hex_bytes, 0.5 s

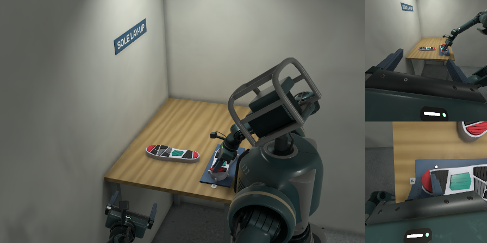R 109 1113 1578, -45 89 5, 11 0 99, 24. L -172 839 1024, 13 7 99, 94 31 -14, 110. Base. Camera 1179, -2 49 87, 100 4 0

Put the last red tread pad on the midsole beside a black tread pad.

7907C781E800800800CFB800800800800800800000800800800
